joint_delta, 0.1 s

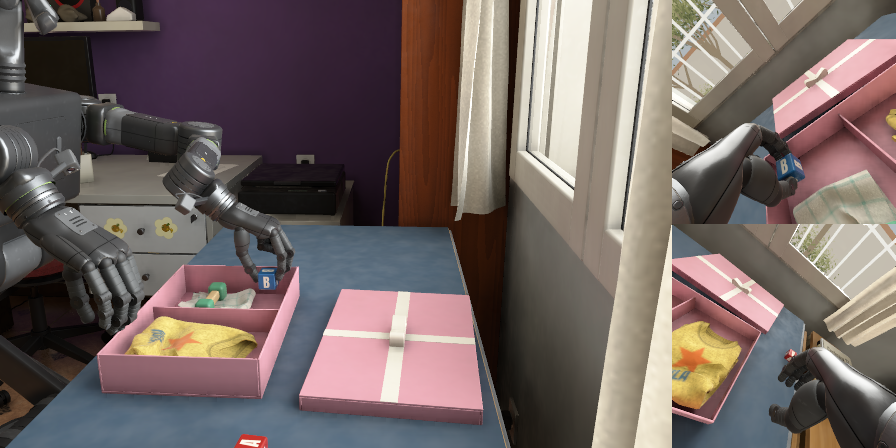R joints 129 77 -118 89 -91 55 -168, 546 -494 163, 0 1 -100, 100 0 0, 34, tips 15 23 124, 21 71 125, 4 71 126, -13 72 122, -28 74 109. L joints 91 -5 -90 68 35 -82 85, 622 -108 77, 17 3 -98, -98 -13 -17, 27, tips 14 -26 125, 24 -68 126, 6 -69 125, -10 -43 56, -22 -41 51. Torso joints 184. Base. Camera 967 -1105 469, -20 94 -28, 98 21 -1

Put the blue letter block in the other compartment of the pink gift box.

R500500500500501500499500t500500500i500500500m500500500r500500500l500501501 L488498476490493523517485t502482495i499509498m500507498r500500500l500500500 B500500500
